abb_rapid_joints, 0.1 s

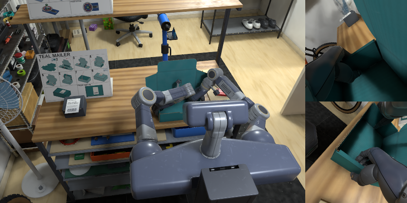R joints 27 77 -65 60 90 -92 -62, 566 -136 891, 1 -18 -98, -4 98 -18, 21, tips 16 36 123, 21 72 124, 4 72 124, -12 71 121, -27 73 109. L joints -6 101 -121 57 84 -108 145, 564 106 893, 12 20 -97, -4 -98 -21, 3, tips 15 -38 124, 19 -57 125, 4 -57 125, -12 -56 121, -29 -57 109. Torso joints 483. Base. Camera -390 225 1926, 70 -6 -71, -11 -99 -2
T_ROB_R: MoveAbsJ [26.7,77.5,-65.2,59.5,90.0,-91.9,-61.8], vmax, fine, tool0;
T_ROB_R: g_MoveTo 21.1;
T_ROB_R: Set_thumb [15.6,36.0,123.2];
T_ROB_R: Set_index [21.2,72.1,124.1];
T_ROB_R: Set_middle [4.0,72.2,124.2];
T_ROB_R: Set_ring [-12.3,70.6,120.7];
T_ROB_R: Set_little [-26.9,73.5,108.7];
T_ROB_L: MoveAbsJ [-6.1,101.1,-121.2,57.1,84.0,-108.0,144.6], vmax, fine, tool0;
T_ROB_L: g_MoveTo 3.4;
T_ROB_L: Set_thumb [14.7,-38.4,123.9];
T_ROB_L: Set_index [19.1,-57.1,125.1];
T_ROB_L: Set_middle [4.3,-56.7,125.0];
T_ROB_L: Set_ring [-12.4,-56.1,121.4];
T_ROB_L: Set_little [-28.8,-57.0,108.9];
Set_torso [482.7];
Set_base [0.0,0.0,0.0];

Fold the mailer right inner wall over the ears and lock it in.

T_ROB_R: MoveAbsJ [25.5,78.0,-66.8,59.9,87.9,-91.9,-60.4], vmax, fine, tool0;
T_ROB_R: g_MoveTo 3.8;
T_ROB_R: Set_thumb [18.6,64.0,109.8];
T_ROB_R: Set_index [20.9,58.4,121.3];
T_ROB_R: Set_middle [3.9,67.0,123.0];
T_ROB_R: Set_ring [-12.3,68.6,120.3];
T_ROB_R: Set_little [-27.8,71.6,108.9];
T_ROB_L: MoveAbsJ [-6.3,100.8,-121.3,56.5,84.1,-108.0,144.6], vmax, fine, tool0;
T_ROB_L: g_MoveTo 0.0;
T_ROB_L: Set_thumb [16.5,-68.5,109.4];
T_ROB_L: Set_index [19.6,-39.0,117.2];
T_ROB_L: Set_middle [4.2,-49.4,121.4];
T_ROB_L: Set_ring [-11.8,-50.2,118.8];
T_ROB_L: Set_little [-27.8,-54.7,108.2];
